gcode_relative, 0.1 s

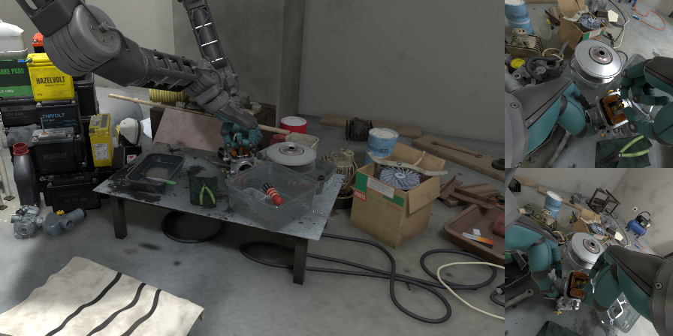R 487 8 100, 0 0 -100, 100 -4 0, 4, tips 18 33 106, 18 61 108, 6 43 74, -10 40 66. L 477 63 58, -28 -70 -66, -89 -8 46, 18, tips 16 -23 124, 15 -68 125, 6 -44 69, -10 -41 61. Base. Camera 459 -1126 639, 4 89 -46, 100 -4 2

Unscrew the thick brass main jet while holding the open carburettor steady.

T1 G91 G1 X-0.7 Y-0.3 Z-0.2 A0.0 B0.0 C-4.9 S3.5
T2 G91 G1 X0.0 Y0.0 Z0.0 A0.0 B0.0 C0.0 S2.8
